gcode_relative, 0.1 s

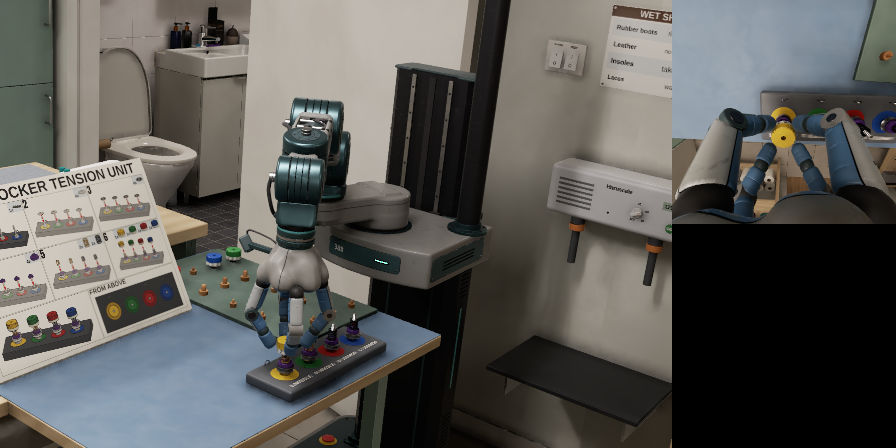R 661 234 86, 0 0 -100, -73 69 0, 38, tips 0 -28 157, 28 0 157, 0 28 157, -28 0 157. Base. Camera 1753 1059 722, -78 -54 -31, -59 80 9

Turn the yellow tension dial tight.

G91 G1 X0.0 Y0.0 Z0.0 A0.0 B0.0 C11.4 S37.6
